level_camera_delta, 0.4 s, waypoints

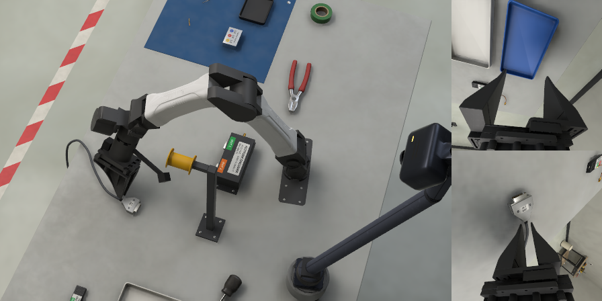R -209 1715 827, -37 80 -47, -37 -59 -72, 16. L -191 1630 377, -1 100 2, -24 1 -97, 75. Camera 1742, 3 87 49, 100 -3 0

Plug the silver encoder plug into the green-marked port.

R497509496500500501500
